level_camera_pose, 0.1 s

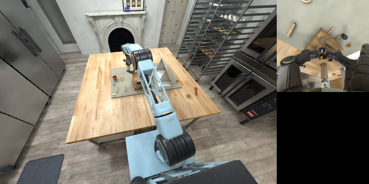R -63 710 911, 23 97 -12, 61 -5 79, 19, tips 0 -24 158, 30 121 160, 0 19 160, -30 118 163. Base. Camera 1791, 0 77 64, 100 0 0
R484677478523597488561495579019t500500500i500500500m500500500r500500500 B500500500

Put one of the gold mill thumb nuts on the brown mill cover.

R484679477523597488561495579018i500503498m500501500r500505496
